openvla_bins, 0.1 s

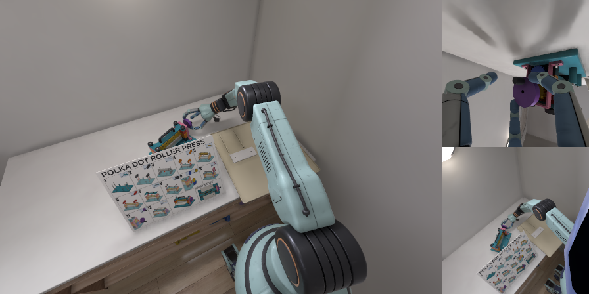R -164 -140 910, -85 34 39, -14 58 -80, 62, tips 0 -43 146, 32 16 149, -33 17 148. Base. Head -26 54. Camera 732, 0 -58 -81

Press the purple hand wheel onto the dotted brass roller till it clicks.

128 128 128 128 128 128 84 128 128 128 128 128 128 128 128 128 128 128 128 128 128
